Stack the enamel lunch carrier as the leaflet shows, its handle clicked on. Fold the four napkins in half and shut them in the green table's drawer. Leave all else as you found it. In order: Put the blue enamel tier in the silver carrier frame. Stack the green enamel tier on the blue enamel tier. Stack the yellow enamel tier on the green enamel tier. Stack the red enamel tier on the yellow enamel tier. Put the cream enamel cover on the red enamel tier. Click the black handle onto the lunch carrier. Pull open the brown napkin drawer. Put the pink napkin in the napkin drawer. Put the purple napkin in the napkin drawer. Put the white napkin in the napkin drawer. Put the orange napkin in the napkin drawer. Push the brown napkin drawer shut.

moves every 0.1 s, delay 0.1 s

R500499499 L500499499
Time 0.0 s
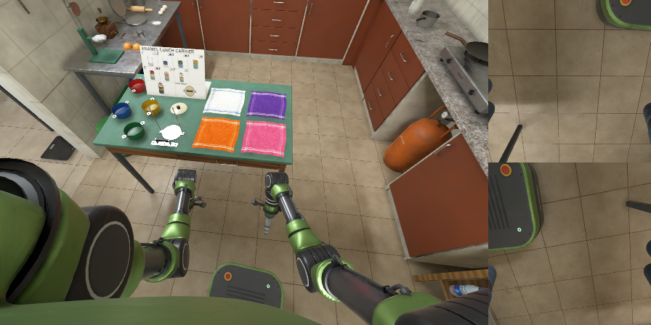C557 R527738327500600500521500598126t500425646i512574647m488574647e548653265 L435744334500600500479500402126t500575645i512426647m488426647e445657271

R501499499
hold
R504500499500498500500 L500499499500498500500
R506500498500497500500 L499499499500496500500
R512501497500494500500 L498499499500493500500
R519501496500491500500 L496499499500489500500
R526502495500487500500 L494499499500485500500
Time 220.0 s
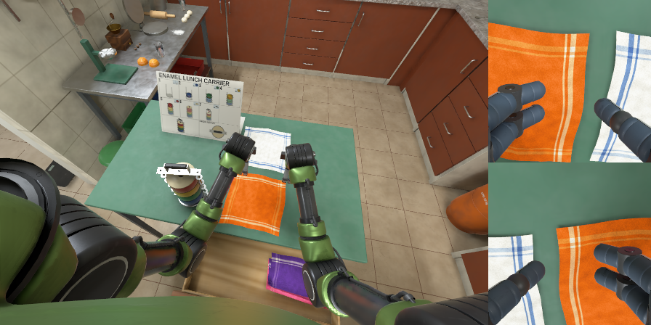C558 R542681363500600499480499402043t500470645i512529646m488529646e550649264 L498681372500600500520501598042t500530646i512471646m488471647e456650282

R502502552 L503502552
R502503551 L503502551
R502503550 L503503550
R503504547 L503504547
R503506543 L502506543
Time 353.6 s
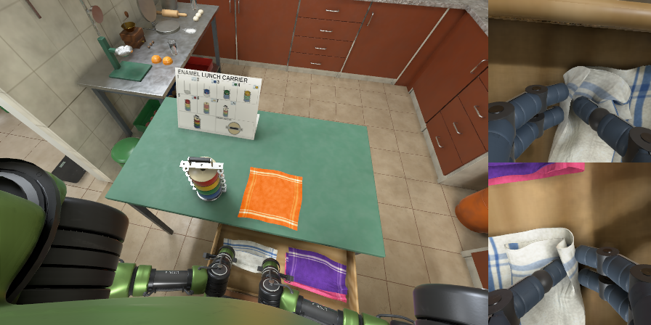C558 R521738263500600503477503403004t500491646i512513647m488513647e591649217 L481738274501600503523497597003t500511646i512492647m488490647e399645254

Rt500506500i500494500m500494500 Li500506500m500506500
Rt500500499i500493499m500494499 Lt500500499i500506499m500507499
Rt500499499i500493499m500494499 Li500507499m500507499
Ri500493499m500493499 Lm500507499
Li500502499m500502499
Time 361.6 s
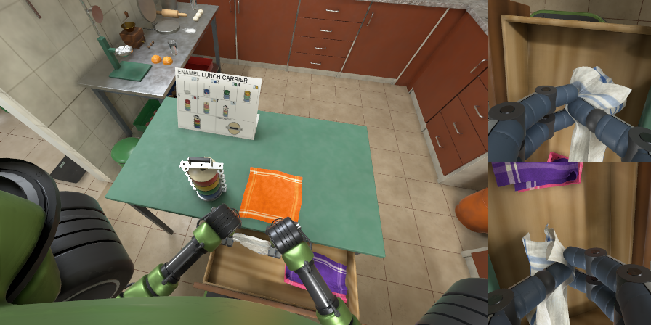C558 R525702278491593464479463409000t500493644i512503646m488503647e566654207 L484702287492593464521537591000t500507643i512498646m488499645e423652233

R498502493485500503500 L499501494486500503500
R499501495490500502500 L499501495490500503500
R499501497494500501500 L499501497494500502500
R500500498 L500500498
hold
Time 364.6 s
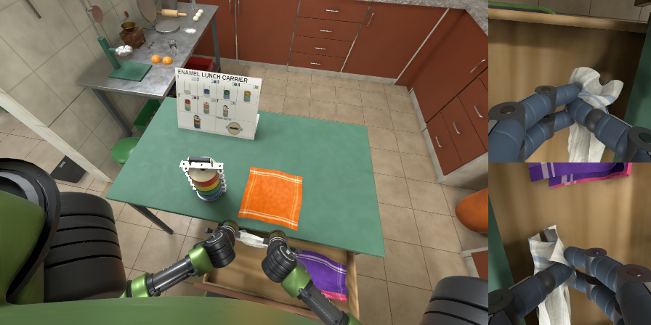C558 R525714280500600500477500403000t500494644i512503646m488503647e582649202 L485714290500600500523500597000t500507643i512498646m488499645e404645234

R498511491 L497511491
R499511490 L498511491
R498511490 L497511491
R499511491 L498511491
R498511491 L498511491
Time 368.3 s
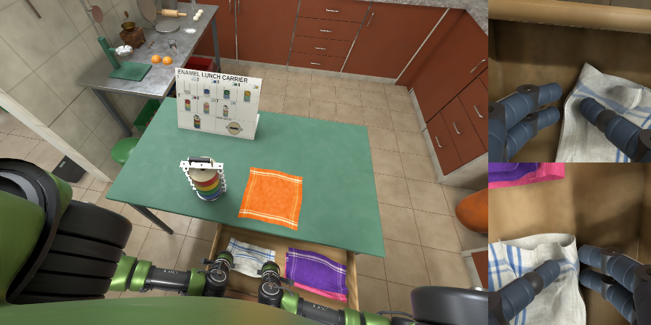C558 R520736259501600500477500403027t500477645i512521646m488521646e593648219 L479736268500600500522500597027t500523645i512479647m488479646e398644261

Rt500498500i500502500 Lt500502500i500498500m500498500
Rt500501500 Lt500499500
Rm500499500
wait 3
L500499500
R500498500 L500498500
R500497500t500499500m500501500 L500497500t500501500m500499500
R501496501 L500495501
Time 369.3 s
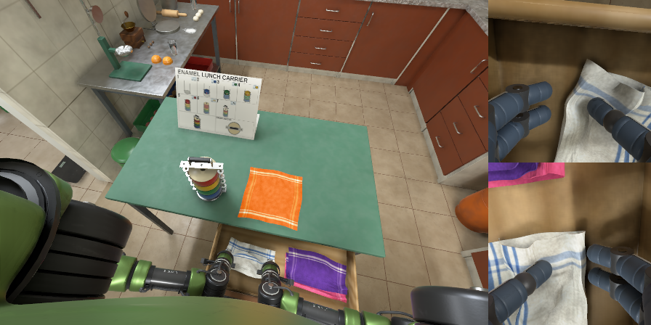C558 R520736259500600500477500403031t500476645i512524646m488523647e593648219 L479736268500600500522500597031t500524646i512477646m488477646e398644261

R501495501i500501500 L500494501i500499500
R500493501 L500492501
R500490501t500499500 L500491501t500501500
R500489501 L501489501
R501488502i500501500m500501500 L501488502i500499500m500499500
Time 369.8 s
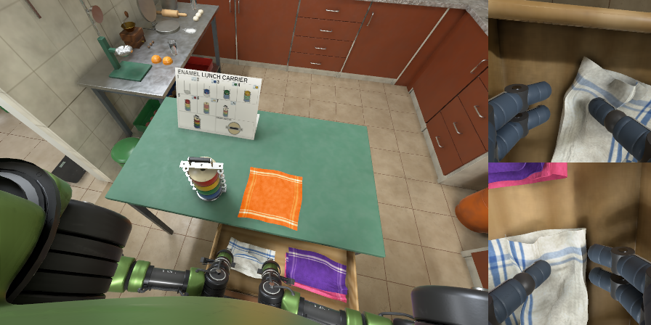C558 R520733260500600500477500403033t500474646i512524646m488524647e594648218 L480732269500600500522500597033t500526646i512476647m488476646e397643260

R501488503 L501488503
R502488505 L501488505
R502489507 L501490507
R502491510 L502491510
R502493511 L503493511
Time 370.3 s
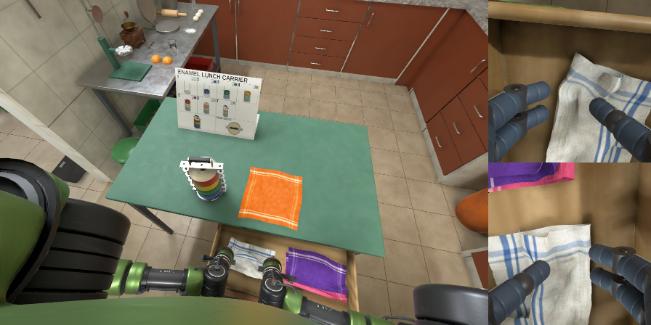C558 R521728262500600500477500403034t500474646i512525647m488525647e594647215 L480728271500600500522500597034t500526646i512475647m488475646e395643256

R502494511 L503494511
R502495509 L502495509
R501497506
L501498503
hold
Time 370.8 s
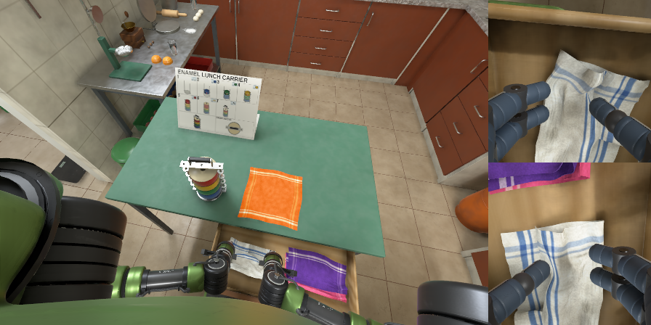C558 R522726266500600500477500403034t500474646i512525647m488525647e592647212 L481726275500600500523500597034t500526646i512475647m488475646e396643251

hold
hold
L500501500
R500501499t500499500i500501500m500501500 Lt500499500
R500503499 L499504500t500494498i500504499m500503499
R500506498t500498500i500502500m500502500 L499506500t500497500i500503500m500503500
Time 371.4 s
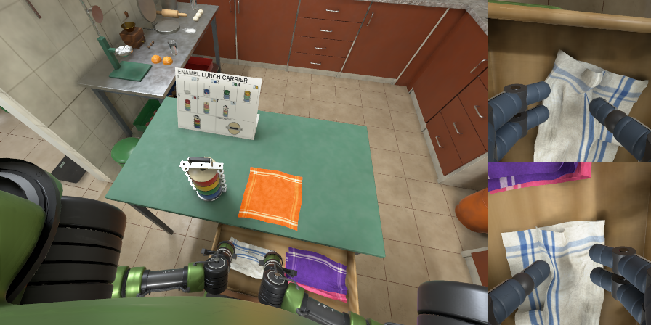C558 R522727265501600500477500403035t500474646i512526647m488526647e592647212 L481726275500600500522500597032t500525645i512475646m488475646e396643250

R500508498500500501500 L499509500t500493498i500506499m500506499
R500510498t500498500i500502500m500502500 L500510501t500484494i500512496m500513496
R500510498t500498500 L499510501t500499500i500501500m500501500
R500510498 L499510501t500493498i500506499m500506499
R500510498i500501500 L499510500t500507503i500495502m500495502
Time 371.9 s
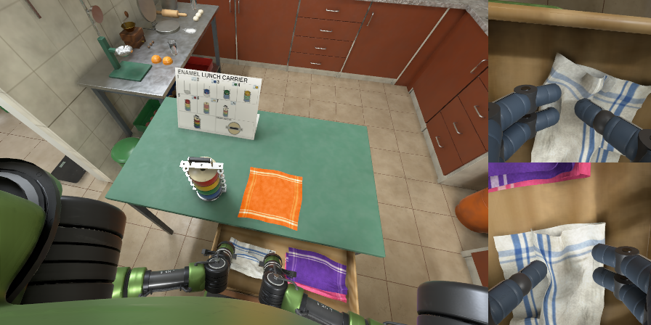C558 R522730265500600500477500403040t500471646i512528647m488528647e592648213 L481730275500600500522500597015t500515643i512483645m488483645e397644250

R500509498 L500510500t500505503i500498502m500498502
R500508499 L500508500t500506503
R500508499 L500508500
R500508499 L500507500
R500507500 L501507500
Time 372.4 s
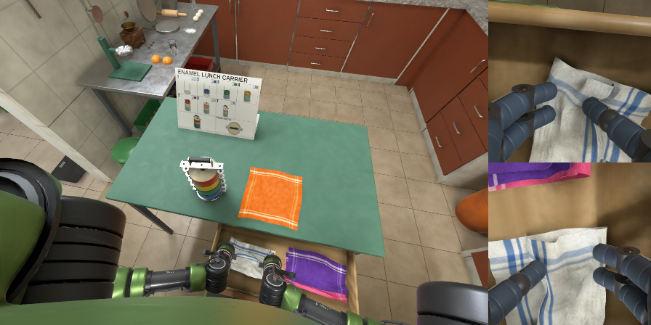C558 R522734264500600500477500403040t500471646i512528647m488528647e591648213 L481734276500600500522500597022t500520646i512481647m488481647e398644250

R500507500 L500507500
R500506500 L500507500
R500506500 L500506500
R500506500 L500506500
R500506500 L500506500
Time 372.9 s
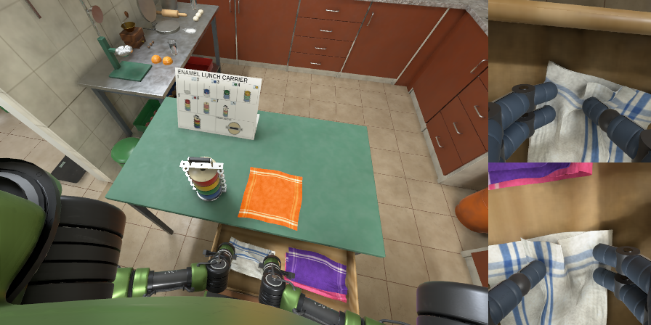C558 R522737264500600500477500403040t500471646i512528647m488528647e590649214 L481737276500600500523500597022t500520646i512481647m488481647e399645250

R500505499 L500505500
R500503499 L500503499
R500502499 L500502499
Rm500501500 Li500499500
R500502500 L500502500
Rm500502500
Lm500499500
Lt500501499
hold
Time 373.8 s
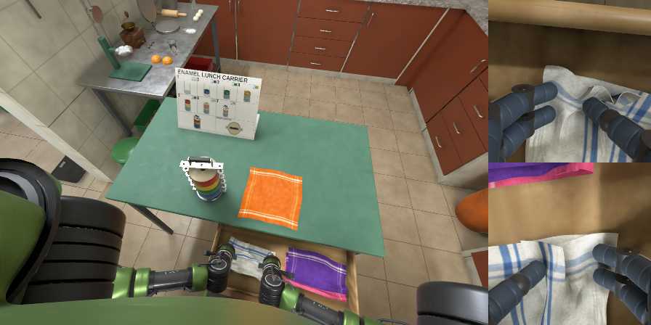C558 R522738264500600500477500403041t500471645i512528646m488528647e590649214 L481738276500600500522500597023t500521645i512481646m488481646e400645250

Ri500501501 Lt500501500
Rm500502500 Li500498501m500499500
Rt500498500i500503501m500504500 Lt500502501i500495501m500496500
R501502500t500497500i500504500 L499502501t500503501i500494501
R501502501t500495500i500507500m500506500 Lt500506501i500491501m500493500
Rt500495500 L499501502t500507500i500491501m500494500
Rt500493501i500509501m500506500 Lt500510500i500489501m500492500
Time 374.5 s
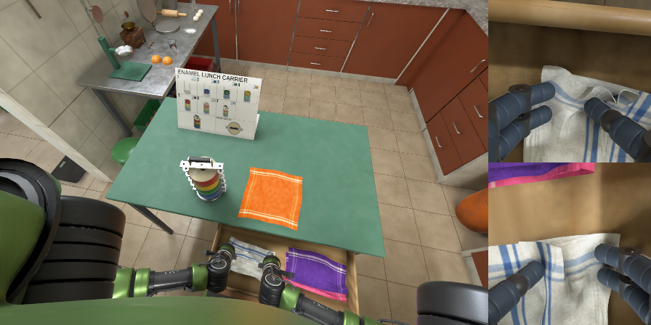C558 R522738265500600500477500403047t500468645i512531646m488533646e590649214 L481738276500600500523500597030t500524645i512477646m488475646e400645249

R501501501t500494500m500505500 L498502502t500509500i500490501m500496500
Rt500492500i500510501m500507500 Lt500507500i500488500m500495500
R502502501t500493500m500503500 L498501501t500505500
Rt500493500i500510500 L498501501t500507500i500487500m500494500
Ri500509500 L498501502i500490501
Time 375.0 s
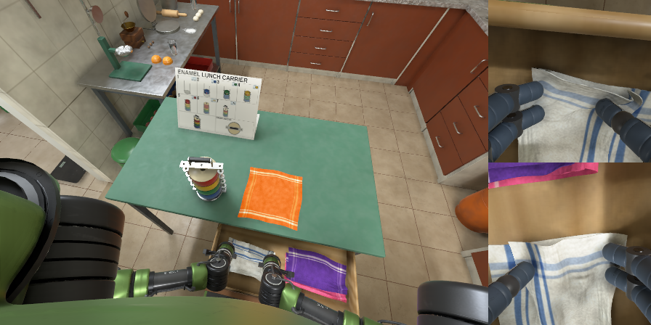C558 R522738265500600500477500403062t500459645i512537646m488539646e589649213 L480738277500600500522500597048t500533645i512466646m488470646e399645248

R501501500t500495500i500510500m500501500 L498501502t500508500i500492501m500492501
R502501501i500509500 L498501502i500500501m500492500
Rt500496500i500510500m500503500 Lt500509500m500489501
R501501501m500503500 L498501502i500504500
R501501501t500496500i500507500m500505500 Lt500509500i500501499m500489500
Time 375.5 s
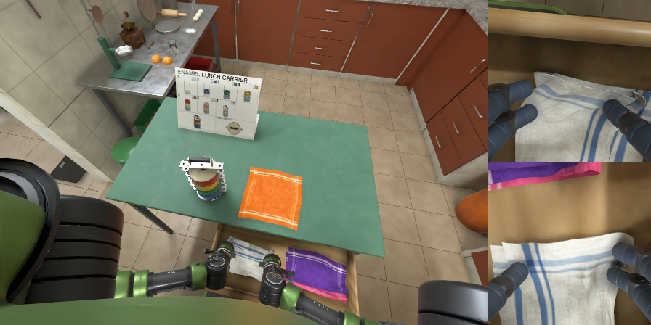C558 R522738266499600500477500403073t500454645i512546646m488541646e589649213 L480738278500600500522500597061t500540645i512461647m488462646e399645247

R501501501t500497500 L498501502
R501501501t500496500i500506500m500506500 L498501502t500508500i500497500m500489500
R501501501i500504500 Lm500498500
R501501501t500496500i500505500m500507500 L499501502t500506500i500495500m500501500
Li500496500m500504500
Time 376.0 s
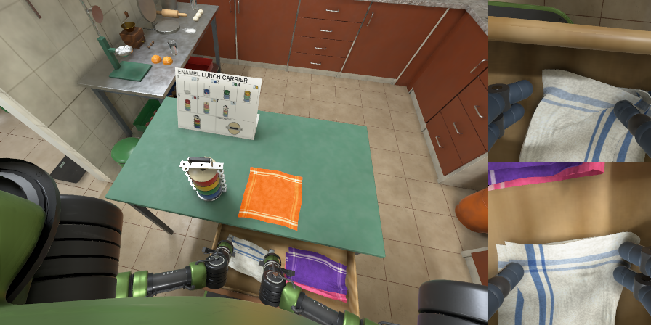C558 R522738266499600500477500403082t500450645i512550646m488547646e589649212 L479738278500600500523500597075t500549645i512460646m488454646e400645245

R502501501t500496500i500505500m500503500 L499500502t500505500i500493500m500501500
Ri500504500m500500501 Lt500503500i500493500m500499500
Rt500501500i500501500m500498500 L498500501t500501500i500494500
R501501500501500500500t500511500i500492501m500492500 Lt500499501i500498500
Rt500522499i500483500m500484499 Lt500498501i500501500
